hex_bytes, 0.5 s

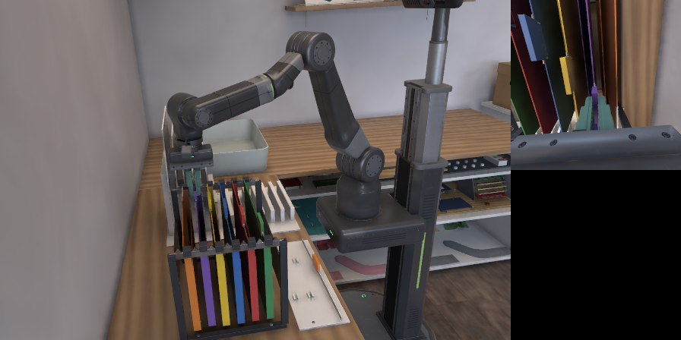R -185 484 1002, 0 100 0, -99 0 -17, 7. Base. Camera 766, -2 40 92, 100 5 0

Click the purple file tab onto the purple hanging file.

7FC80784F7FA812800CDB800800800
